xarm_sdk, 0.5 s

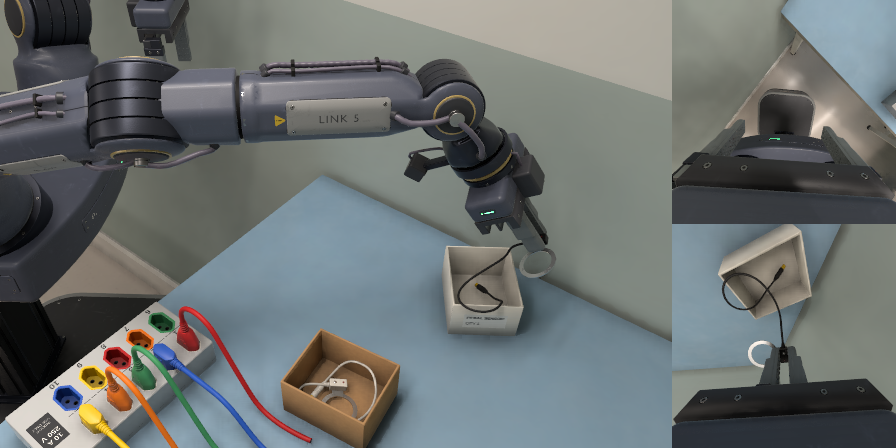R 812 -240 151, 57 -3 -82, 27 95 15, 11. L 314 40 213, 0 0 -100, 0 -100 0, 110. Camera 596 -797 670, -3 74 -67, 100 4 -1
right.set_servo_cartesian([811.7, -240.1, 150.6, 169.7, 33.4, 158.5])
right.set_gripper_position(84)
left.set_servo_cartesian([314.1, 40.1, 213.1, -179.9, 0.1, 0.1])
left.set_gripper_position(850)

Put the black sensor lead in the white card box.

right.set_servo_cartesian([821.7, -242.1, 136.7, 148.8, 21.9, 117.5])
right.set_gripper_position(0)
left.set_servo_cartesian([314.3, 40.0, 213.1, -180.0, 0.0, 0.1])
